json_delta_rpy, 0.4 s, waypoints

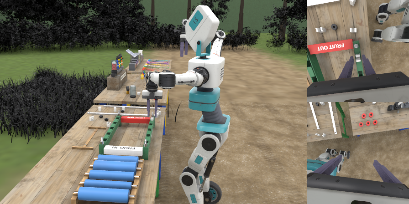R 310 -403 427, 0 0 -100, 0 -100 0, 128. L 326 290 106, 0 0 -100, -96 -29 0, 34. Base. Camera -284 1879 721, 34 -89 -29, -93 -36 1

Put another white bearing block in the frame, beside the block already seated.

{"right": {"position": {"x": -0.1, "y": -0.1, "z": -0.1}}, "left": {"position": {"x": 15.3, "y": -73.0, "z": 37.4}, "rotation": {"roll": -0.1, "pitch": 0.3, "yaw": 11.3}}}
